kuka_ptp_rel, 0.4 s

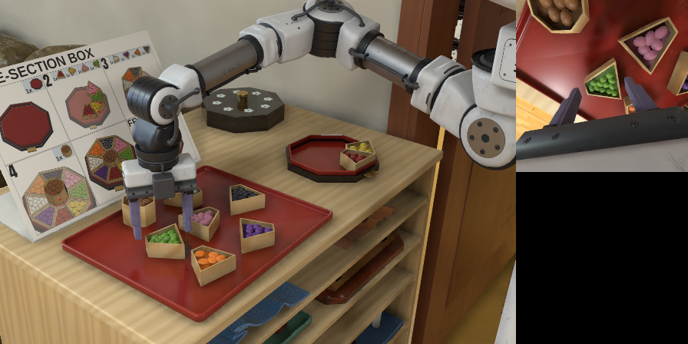R joints 7 105 -99 97 -76 79 116, 644 344 53, 0 0 -100, -49 -87 0, 72. Torso joints 615. Base. Camera -80 922 630, 59 -66 -46, -74 -67 1

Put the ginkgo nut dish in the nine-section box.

PTP_REL {A1 -0.24, A2 -1.09, A3 -1.31, A4 0.12, A5 -1.23, A6 -1.21, A7 0.27}
